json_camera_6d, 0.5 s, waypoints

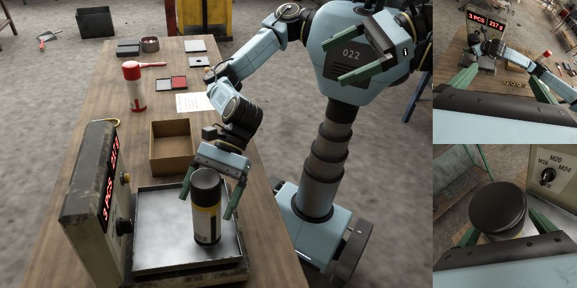R -23 127 651, -39 91 -13, -87 -32 38, 98. L 243 -168 624, -86 36 36, -5 -76 65, 110. Camera 705, 0 -77 -64
{"right": {"position": [-0.023, 0.127, 0.651], "rotation": [-0.303, -0.260, -0.917, -0.871, -0.315, 0.377], "gripper": 0.098}, "left": {"position": [0.243, -0.168, 0.624], "rotation": [-0.511, -0.545, -0.665, -0.046, -0.755, 0.654], "gripper": 0.110}}

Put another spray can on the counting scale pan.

{"right": {"position": [-0.015, 0.100, 0.668], "rotation": [-0.304, -0.259, -0.917, -0.871, -0.314, 0.378], "gripper": 0.098}, "left": {"position": [0.244, -0.168, 0.624], "rotation": [-0.511, -0.545, -0.665, -0.046, -0.755, 0.654], "gripper": 0.110}}
